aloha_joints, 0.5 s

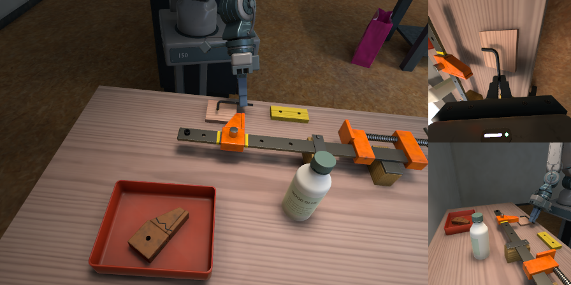R joints 27 25 39 136 -117 18 42, 518 50 37, 53 3 -85, -83 24 -51, 5. Torso joints 468. Camera 1030 -158 475, -65 17 -74, 20 98 5
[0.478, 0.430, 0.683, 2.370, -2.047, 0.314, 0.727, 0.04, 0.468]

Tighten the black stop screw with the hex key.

[0.508, 0.474, 0.720, 2.373, -2.129, 0.359, 0.788, 0.00, 0.468]
